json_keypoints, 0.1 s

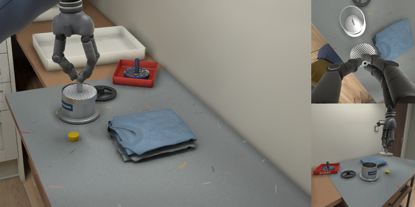R 567 -241 211, 3 -7 -100, 54 -84 7, 1, tips 0 -13 176, 15 9 177, -15 13 178. Camera -198 -1181 776, 67 57 -48, 67 -74 5
{"arm": {"points": [563.0, -233.1, 330.5, 560.9, -232.3, 210.0, 572.3, -250.1, 211.6], "thumb": [0.0, -12.7, 176.3], "index": [15.2, 8.8, 177.0], "middle": [-15.2, 13.3, 178.0]}}

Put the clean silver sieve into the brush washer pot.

{"arm": {"points": [594.6, -191.4, 329.3, 593.6, -190.0, 208.9, 604.9, -206.5, 210.3], "thumb": [0.0, -5.2, 173.4], "index": [15.2, 5.5, 175.7], "middle": [-15.2, 6.2, 175.5]}}
